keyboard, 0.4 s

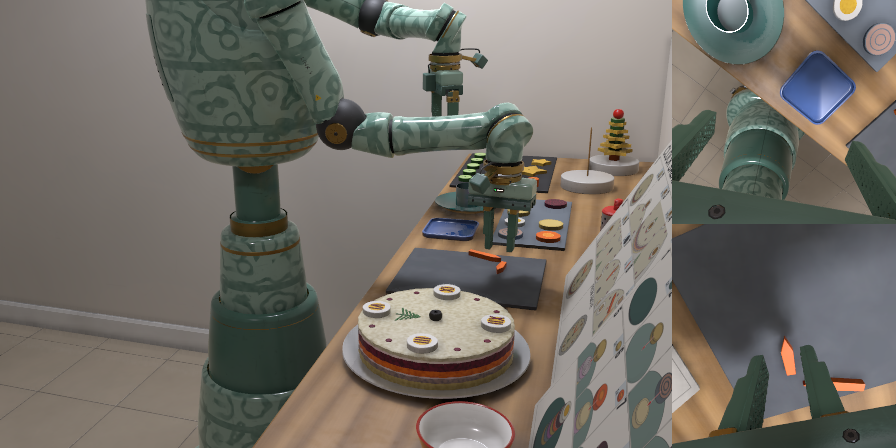R 282 473 1247, -1 100 0, -90 -1 44, 28. L 224 319 1569, 0 100 0, 14 0 -99, 110. Base. Camera 1391, -1 32 95, 100 3 0

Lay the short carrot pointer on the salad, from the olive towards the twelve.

R> d8 f13 w15 e2
